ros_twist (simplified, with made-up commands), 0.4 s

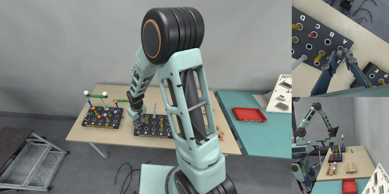R 361 215 89, -1 0 -100, -70 71 0, 22. Base. Camera -1 140 758, 67 5 -74, 7 -100 0

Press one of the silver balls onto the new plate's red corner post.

twist: {linear: {x: -0.001, y: -0.002, z: -0.020}, angular: {x: 0.00, y: 0.00, z: 0.00}}
gripper: {position: 0.000}
cmd_vel: {linear: {x: 0.000, y: 0.000}, angular: {z: 0.000}}
